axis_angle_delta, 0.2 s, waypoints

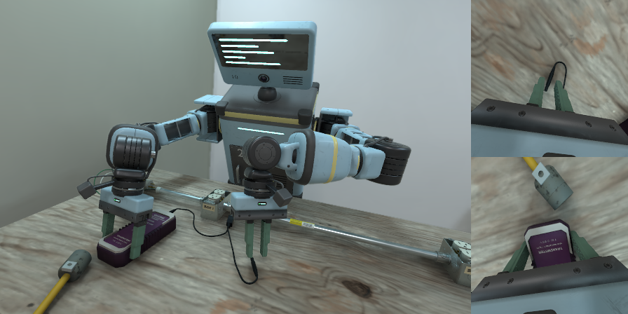R 674 -164 24, 20 -3 -98, -11 -99 0, 78. L 588 121 46, 18 10 -98, 52 -85 1, 21. Base. Camera 1044 216 379, -91 -31 -27, -34 94 7

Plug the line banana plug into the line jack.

right position: 0.0 0.0 0.0; rotation: 0.06 0.99 -0.14 0.5; gripper: 6.8
left position: -0.1 -0.3 -1.1; rotation: 0.29 -0.39 -0.87 5.1
